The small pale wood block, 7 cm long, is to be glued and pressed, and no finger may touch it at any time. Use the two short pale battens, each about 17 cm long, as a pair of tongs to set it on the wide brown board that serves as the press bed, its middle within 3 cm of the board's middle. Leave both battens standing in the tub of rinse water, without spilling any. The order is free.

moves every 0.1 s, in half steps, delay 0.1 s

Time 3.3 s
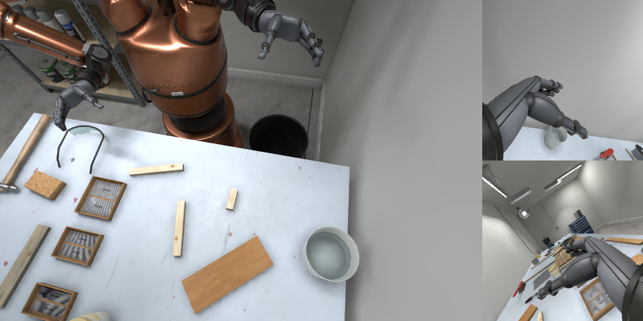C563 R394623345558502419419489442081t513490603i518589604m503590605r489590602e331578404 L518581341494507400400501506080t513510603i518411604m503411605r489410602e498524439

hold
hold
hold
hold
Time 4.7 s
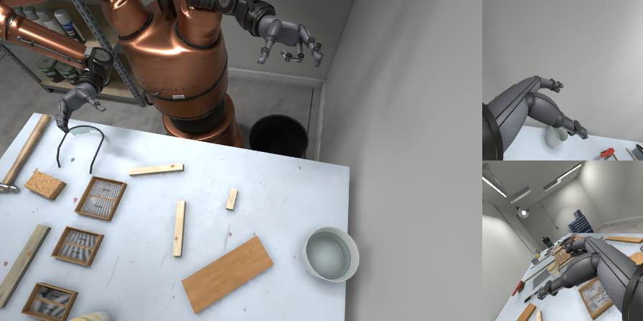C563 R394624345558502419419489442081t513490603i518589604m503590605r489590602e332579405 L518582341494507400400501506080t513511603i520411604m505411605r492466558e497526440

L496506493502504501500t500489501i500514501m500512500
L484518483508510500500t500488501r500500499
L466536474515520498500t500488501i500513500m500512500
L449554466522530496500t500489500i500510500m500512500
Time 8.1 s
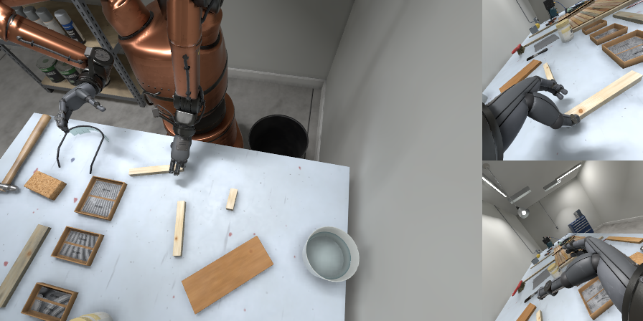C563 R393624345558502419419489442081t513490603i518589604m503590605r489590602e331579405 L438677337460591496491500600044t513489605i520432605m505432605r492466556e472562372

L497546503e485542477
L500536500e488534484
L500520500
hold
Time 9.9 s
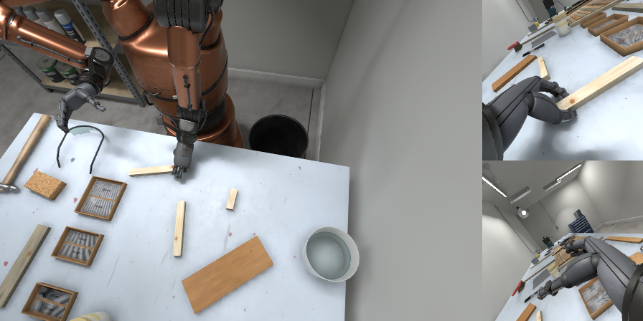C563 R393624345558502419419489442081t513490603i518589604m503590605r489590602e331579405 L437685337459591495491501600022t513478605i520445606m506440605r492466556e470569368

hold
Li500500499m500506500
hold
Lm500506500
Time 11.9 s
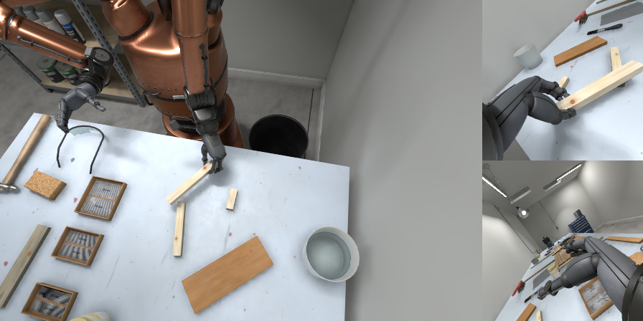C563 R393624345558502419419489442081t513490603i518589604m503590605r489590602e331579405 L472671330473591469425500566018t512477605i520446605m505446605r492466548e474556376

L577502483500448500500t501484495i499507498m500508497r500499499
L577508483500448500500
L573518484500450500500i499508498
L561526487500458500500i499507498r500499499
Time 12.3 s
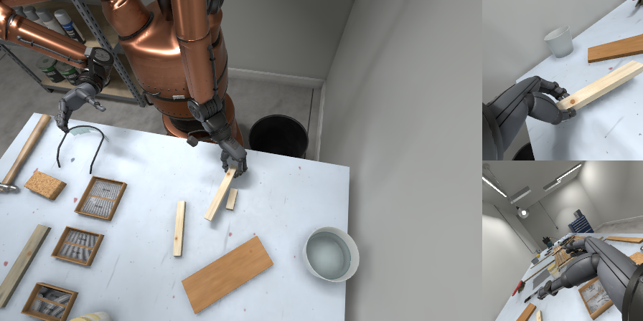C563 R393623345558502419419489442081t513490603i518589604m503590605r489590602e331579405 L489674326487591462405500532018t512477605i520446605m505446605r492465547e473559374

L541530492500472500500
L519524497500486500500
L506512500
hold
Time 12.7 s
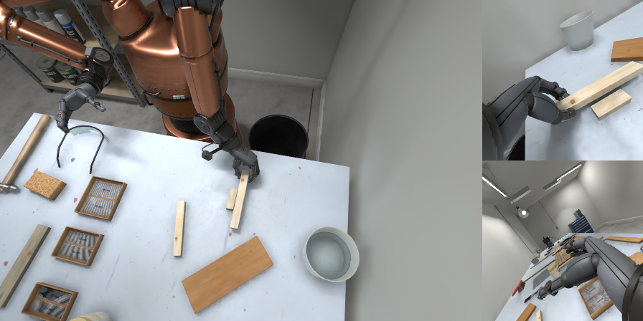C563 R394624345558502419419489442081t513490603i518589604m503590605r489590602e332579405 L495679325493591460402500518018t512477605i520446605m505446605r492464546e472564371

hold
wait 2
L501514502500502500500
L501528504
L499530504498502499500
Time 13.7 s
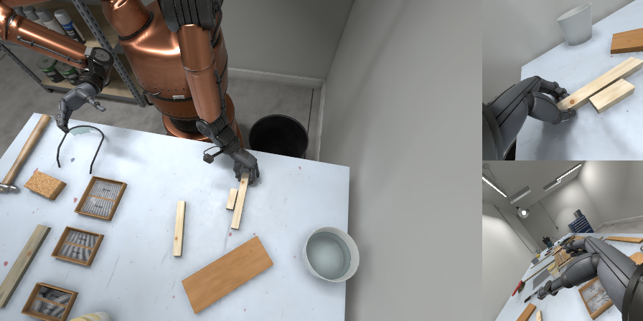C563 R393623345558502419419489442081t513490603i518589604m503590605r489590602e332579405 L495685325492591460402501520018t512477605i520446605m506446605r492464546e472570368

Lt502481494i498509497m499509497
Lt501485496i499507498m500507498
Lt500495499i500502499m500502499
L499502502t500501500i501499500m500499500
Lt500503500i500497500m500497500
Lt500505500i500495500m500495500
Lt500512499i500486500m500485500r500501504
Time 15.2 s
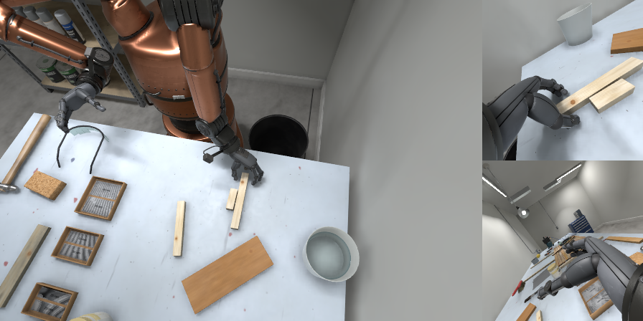C563 R394624345558502419419489442081t513490603i518589604m503590605r489590602e332579405 L494682325492591460402500520048t512490604i520433605m504425605r492466555e472566369

L450440478496494501500m501507500
L425448470491490502500
L409460461489488501500
L402476457491488502500
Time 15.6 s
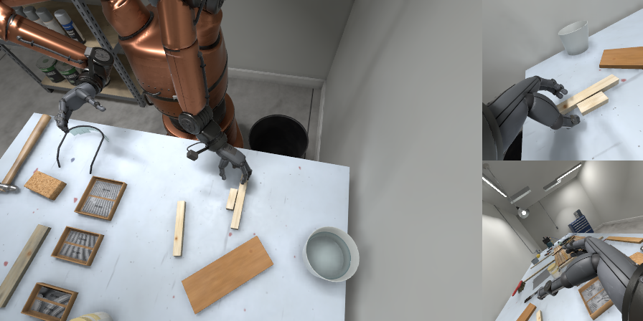C563 R393623345558502419419489442081t513490603i518589604m503590605r489590602e332579405 L482671320494589455401500514045t512490604i520433605m505432605r492466555e462560373

L399488458489488501500
L399498458489488501500
L401506459489488501500
L412514464489488501500
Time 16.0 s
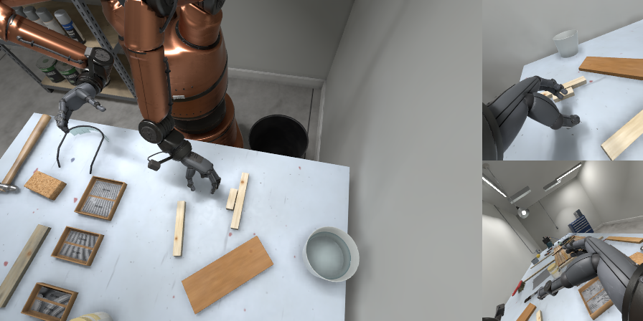C563 R393624345558502418419489442081t513490603i518589604m503590605r489590602e332579405 L460669310498585448400500504044t512490604i520433605m505432605r492466555e449567372

L427520470491490502500
L450522478494494500500
L473522486
L489514495
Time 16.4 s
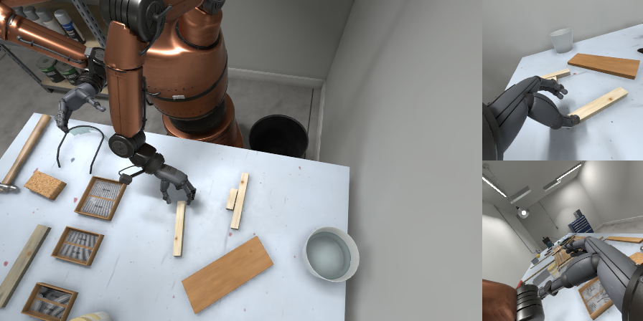C563 R393624345558502419419489442081t513490603i518589604m503590605r489590602e332579405 L446673304502582443400500498044t512490604i520433605m505432605r492466555e442577370

L498504499500498500500
hold
hold
hold
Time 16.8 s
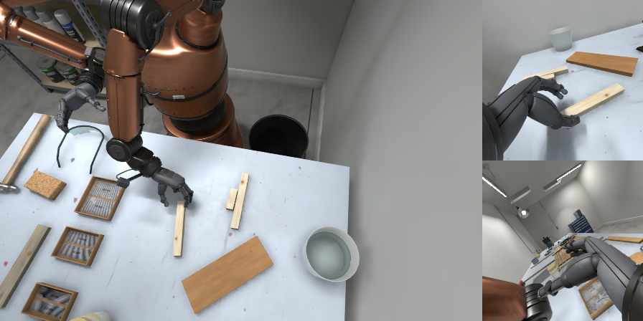C563 R393624345558502419419489442081t513490603i518589604m503590605r489590602e331579405 L446675303502582443400501497044t512490604i520433605m505432605r492466555e442578370

L502510501
L503524503
L503532503500498500500
L504536501
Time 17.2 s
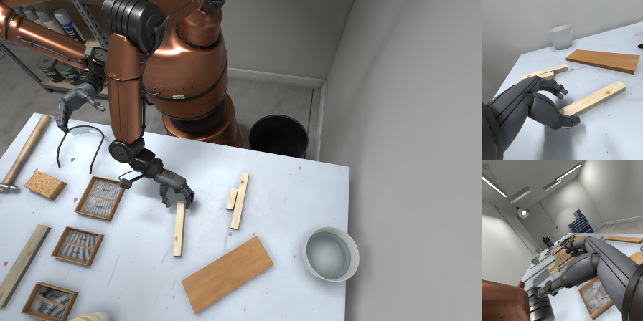C563 R393624345558502419419489442081t513490603i518589604m503590605r489590602e331579405 L446679303502582443400501497044t512490604i520433605m505432605r492466555e441581369

L502530501
L502524501
L500512500
hold
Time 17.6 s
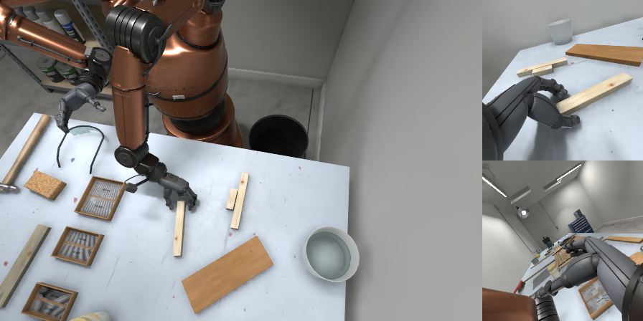C563 R393624345558502419419489442081t513490603i518589604m503590605r489590602e332579405 L447685303503582443400500496044t512490604i520433605m505432605r492466555e441586368

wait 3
Lt501495500i500505500m500505500
hold
hold
Lt500496500i500504500m500505500
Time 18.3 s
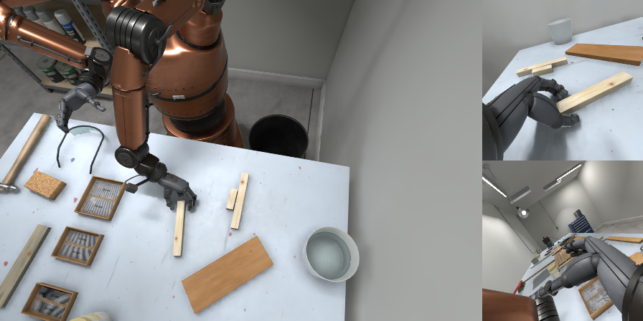C563 R393624345558502419419489442081t513490603i518589604m503590605r489590602e332579405 L446684303503582443400500496037t513486604i520437605m505436605r492466555e441586368

Lt500496500i500504500
Lm500504500
Lt500496500i500504500m500504500
Lt500496500i500504500m500504500
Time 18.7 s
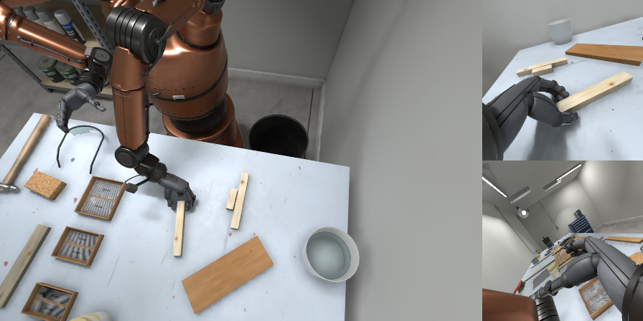C563 R393624345558502419419489442081t513490603i518589604m503590605r489590602e332579405 L446684303503582443400500496029t513482604i520441605m505441605r492466555e441586368

Lt500496500m500504500
Lt500496500i500504500m500504500
Lt500496500i500504500m500504500
Lt500501500m500499500
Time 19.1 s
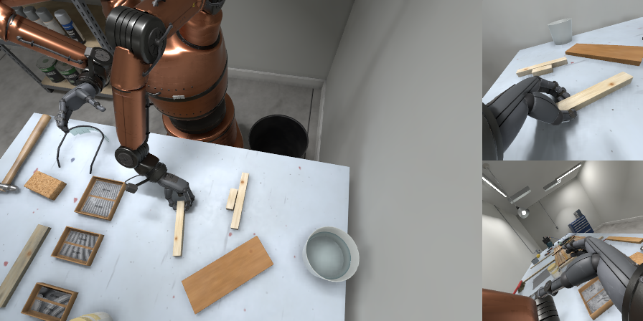C563 R393624345558502419419489442081t513490603i518589604m503590605r489590602e332579405 L446684303503582443400500496021t513479605i520446605m505445605r492466555e441586368

Lt500496499i499500500m500501499
Lt501487497i499504499m500505498r500500499
Lt502479494i498507498m499509497r500500497
Lt502479493i499509497m499510496
L503490503i499511497m499511496
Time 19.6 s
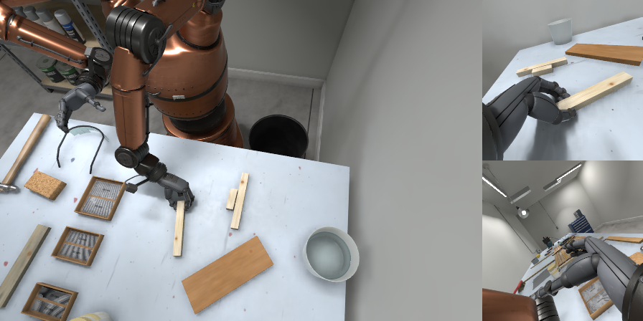C563 R393624345558502419419489442081t513490603i518589604m503590605r489590602e331579405 L446684303503582443400500496018t513476604i520445605m505445605r492466553e441586368

L509474506r500500498
L523462516500504500500r500500498
L543458532500510500500t501480493r500500498
L567464545498512499500
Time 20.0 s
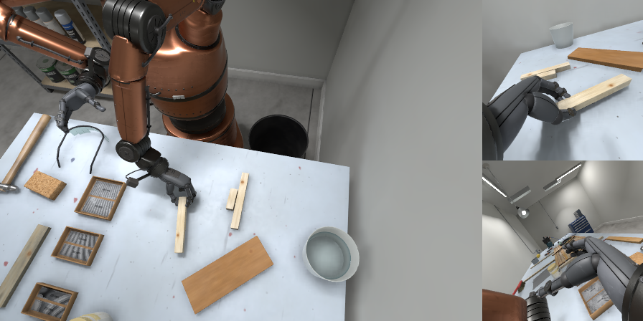C563 R393624345558502419419489442081t513490603i518589604m503590605r489590602e331579405 L451677307500582443400500500017t513476604i520446605m505446605r492466551e444576370

L581474555498514499500r500500498
L587486561500516500500
L591496564501516498500
L585506560501514498500r500499498
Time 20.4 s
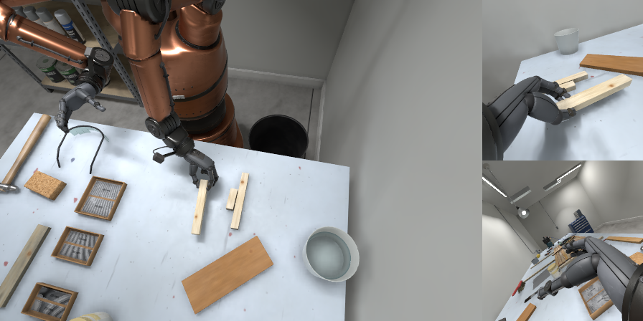C563 R393624345558502419419489442081t513490603i518589604m503590605r489590602e331579405 L470674320493582443401500512017t513476604i520446605m505446605r492466549e451565373

L575512553501512498500
L556516540500510500500
L535516524500508500500
L519514513r500499500
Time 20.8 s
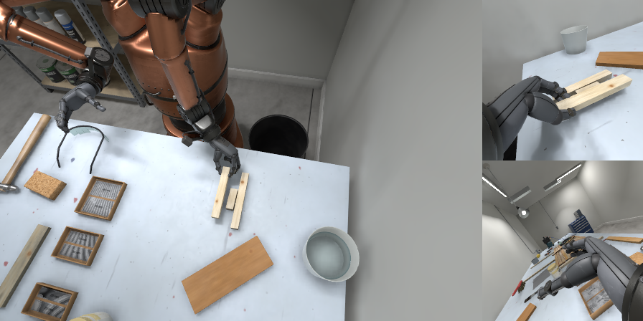C563 R394624345558502419419489442081t513490603i518589604m503590605r489590602e331579405 L482677329489582444402500520017t513476604i520446605m505446605r492465547e460565371

hold
hold
hold
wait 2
L501514498
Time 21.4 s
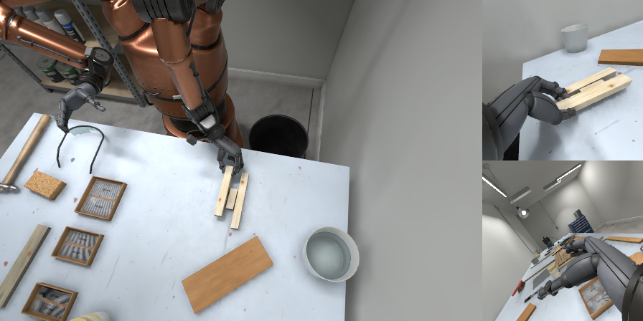C563 R394624345558502419419489442081t513490603i518589604m503590605r489590602e332579405 L483678330489582444402500520017t513476604i520446605m505446605r492464547e461566370

L502528499
L502530499
L502524499
L502514501
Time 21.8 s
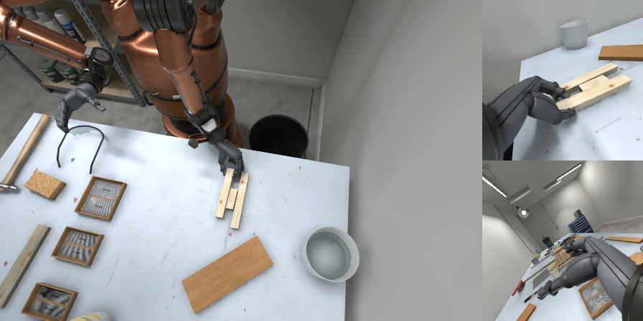C563 R394624345558502419419489442081t513490603i518589604m503590605r489590602e332579405 L483683330489582444402500520017t513476604i520446605m505446605r492464547e461572367

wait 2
Lt501485495i498508497m500508497
Lt500495499i499503499m500503499
Lt500501500i500499500m500499500
Lt500503500i501497500m500497500
Lt500504500i501495500m500495500
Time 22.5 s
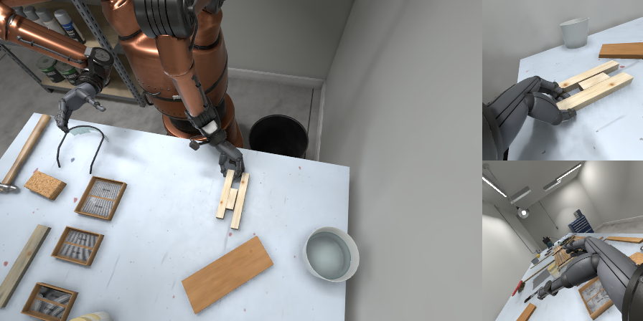C563 R393624345558502419419489442081t513490603i518589604m503590605r489590602e332579405 L483684329489582444402500520020t513478605i520445605m505445605r492464547e461572367

Lt500508500i500490500m500490500r500501504
Li500492500m500489500r500502505
Lt500504500i499495500m500490500r500502506
Li500499500m500493500r500501505
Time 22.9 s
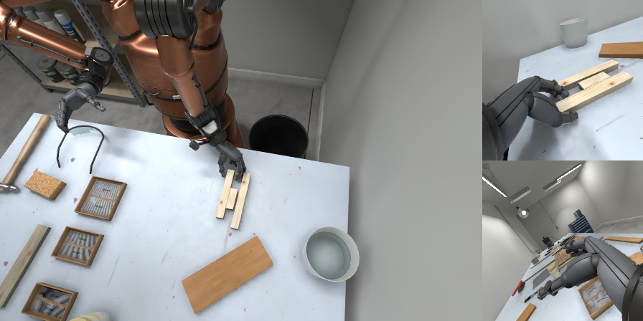C563 R393624345558502419419489442081t513490603i518589604m503590605r489590602e331579405 L483684330489582444402500520036t513485605i520436605m505436605r492466551e461572367

hold
L500496500m500498501
L500482500m500500501
L500466500m500503501
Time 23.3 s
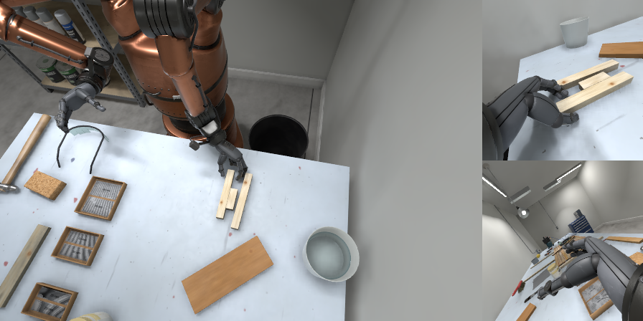C563 R393624345558502419419489442081t513490603i518589604m503590605r489590602e332579405 L483684330489582444402500520039t513485604i520436605m505431605r492466555e461571368

L500462500m500505500
L500468500
L500482500
hold
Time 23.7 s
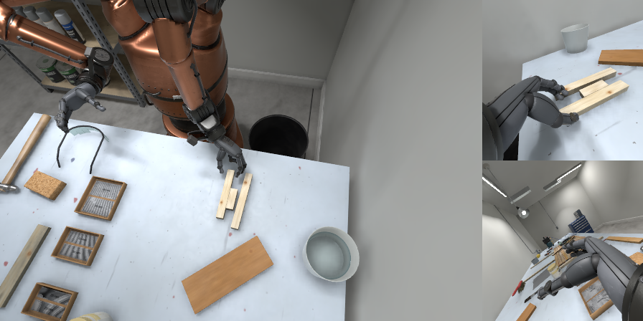C563 R393623345558502419419489442081t513490603i518589604m503590605r489590602e331579405 L483677329489582444402500520037t513485604i520436605m505436605r492466555e461565371

hold
L503494480509500498500t500506500i500494500m500494500
L507490458518500496500t500518500i500482500m500482500
L508488440524500496500t500523499i500476499m500475500
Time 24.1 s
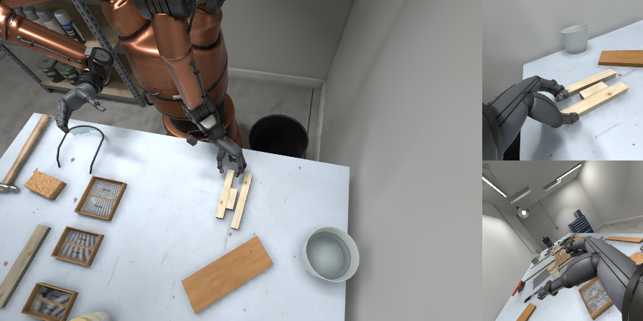C563 R394624345558502419419489442081t513490603i518589604m503590605r489590602e332579405 L484676327490585448402500520042t513488605i520433605m505433605r492466555e460563371

L508488432528500495500t500520499
L504490439524502496500e456512501
L501496457517502498500e474514497
L501498480e493510496
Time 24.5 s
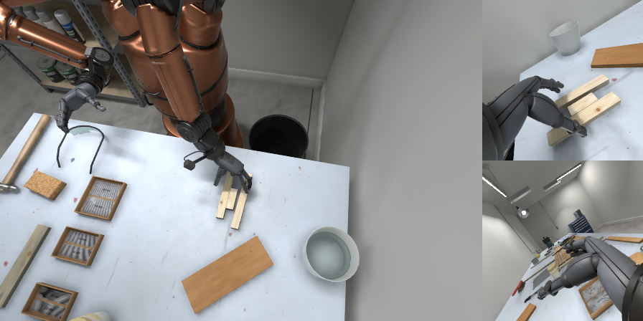C563 R393624345558502419419489442081t513490603i518589604m503590605r489590602e332579405 L486675314493593464402500520080t513510603i520411604m505411606r492466555e453565372

L501500496502500499500
hold
hold
hold
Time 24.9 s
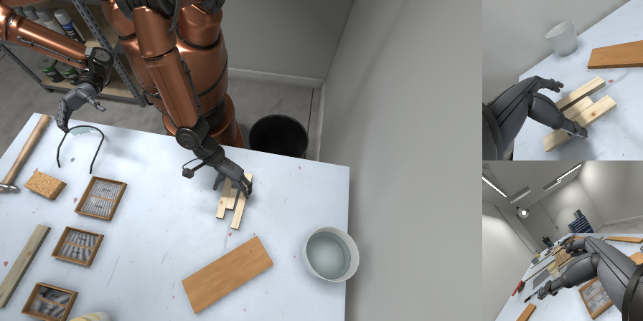C563 R393624345558502419419489442081t513490603i518589604m503590605r489590602e331579405 L486675313493594467402500520080t513510603i520411604m505410605r492466555e453566372

L502498501
hold
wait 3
L506512502500502500500
L510524503500504500500
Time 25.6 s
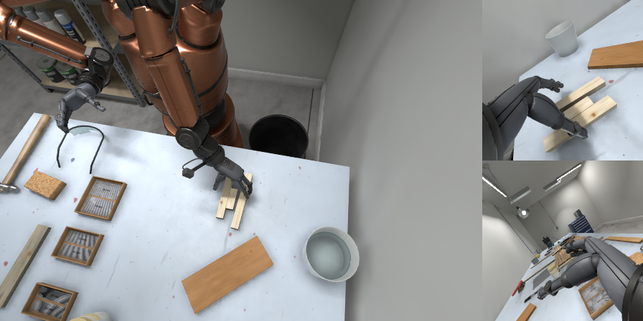C563 R393623345558502419419489442081t513490603i518589604m503590605r489590602e331579405 L486676313493594467402500521080t513510603i520411604m505410605r492466555e453566371

L510532503
L506532502500502500500
L502530501
L500524500
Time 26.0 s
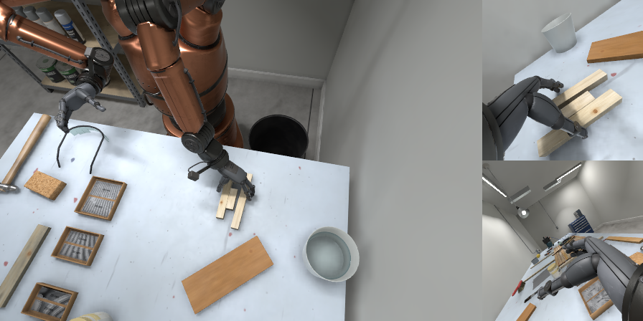C563 R393624345558502419419489442081t513490603i518589604m503590605r489590602e331579405 L488683313493594467403500522080t513510603i520411604m505410605r492466555e453572369

L500514500
hold
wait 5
Lt500490501i499507501m500505500
hold
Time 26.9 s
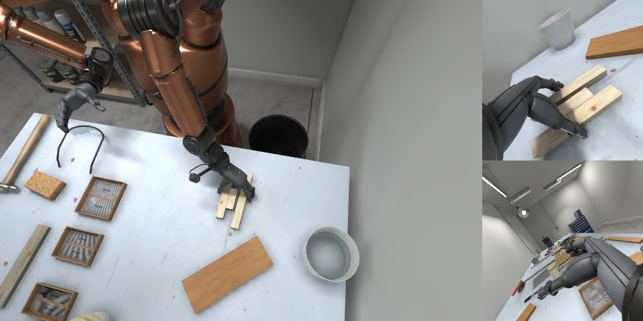C563 R393624345558502419419489442081t513490603i518589604m503590605r489590602e331579405 L488684313493594467403500522080t513510603i520411604m505410605r492466555e453574368

Li500507501
Lt500494500i500505500m500505500
Lt500493500i500505500m500505500
Lt500493500
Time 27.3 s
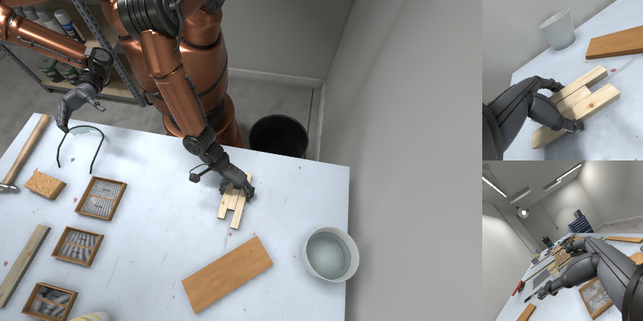C563 R393624345558502419419489442081t513490603i518589604m503590605r489590602e331579405 L488684313493594467403500522069t513500604i520420605m505417605r492466555e453574368

Lt500498500i500499500m500505500
Lt500497500i500501500m501500500
Lt500493501i500504501m500502500
Lt500487501i500507501m500504500r500500498
Lt501483500i500509501m500507500
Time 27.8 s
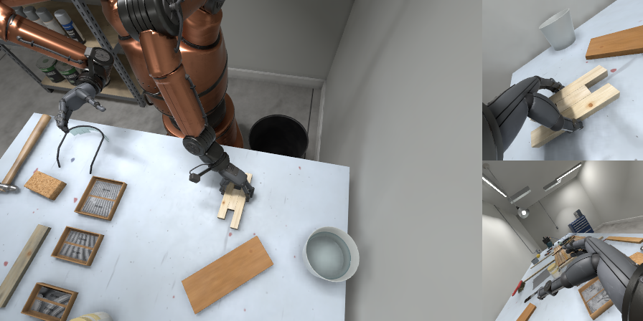C563 R393624345558502419419489442081t513490603i518589604m503590605r489590602e331579405 L488684313493594467403500522065t512497604i520420605m505419605r492466555e453574368

Lm500507500r500500497
hold
Li499509501r500500498
Lr500500498
Lr500500498
Lt501486500r500500498
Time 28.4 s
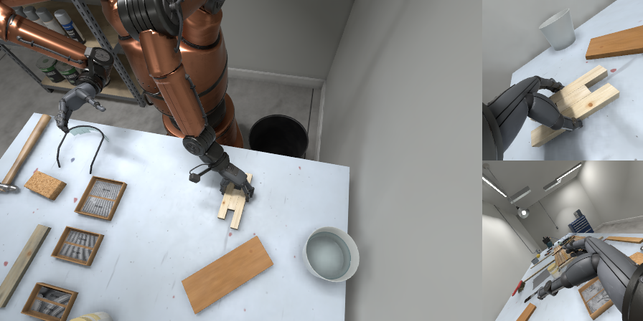C563 R393624345558502419419489442081t513490603i518589604m503590605r489590602e331579405 L488684313492594467403500522064t512496605i520420605m505419605r492466550e453574368

Lr500500498
Lr500499498
hold
Lr500499499
Lr500499499
hold
hold
Lr499499499
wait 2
Lt502485500
hold
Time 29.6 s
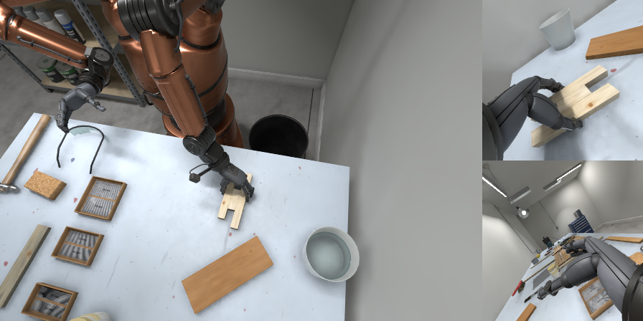C563 R393624345558502419419489442081t513490603i518589604m503590605r489590602e331579405 L488684313492594467403500522064t513497605i520420605m505419605r491464547e453574368

Lm499507500
Lt501485499
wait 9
Lm500506500
hold
hold
hold
Lt500485500
hold
hold
hold
hold
hold
L501490498500502500500
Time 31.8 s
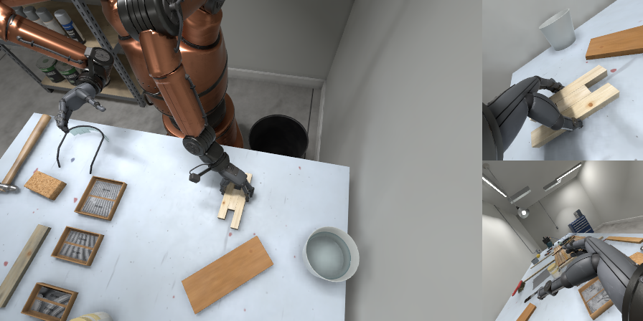C563 R393624345558502419419489442081t513490603i518589604m503590605r489590602e331579405 L488684313493594467403500522064t513497605i520420605m505420605r491464547e453574368

L501472490500504500500
L500456469500510500500
L498450437500522500500
L499454411498532499500
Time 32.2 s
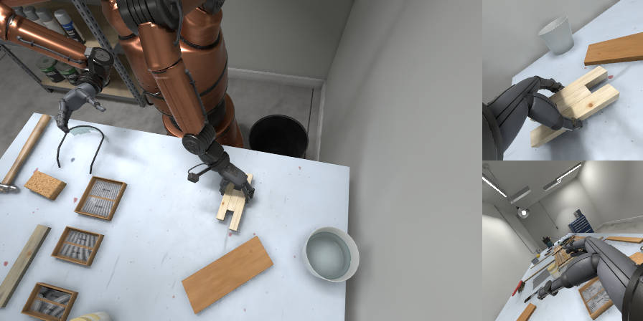C563 R393623345558502419419489442081t513490603i518589604m503590605r489590602e331579405 L488678308491594468404500528064t512497605i520420606m505420605r491464547e455570369

L501464395498538499500
L500476390500540500500
L500486392498540499500i499508500e595540478
L503488397498538499500e611554480
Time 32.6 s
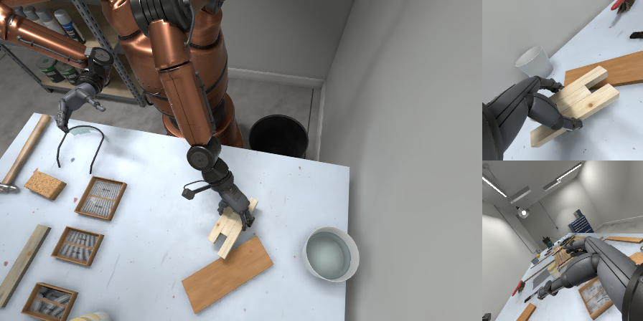C563 R393624345558502419419489442081t513490603i518589604m503590605r489590602e331579405 L487672285482594472416500554064t512497605i520420606m505420605r491464547e468575365

L505492404498534499500
L503500412498530499500i500508501
L506508433498522499500t501485499
L508512456498516499500
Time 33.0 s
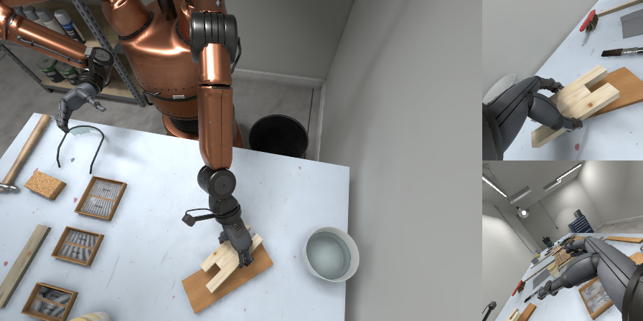C563 R393624345558502419419489442081t513490603i518589604m503590605r489590602e331579405 L487672265476594477432500573064t512497605i520420605m505420605r491464547e485594363

L504510478m500507500
hold
L500500500
hold
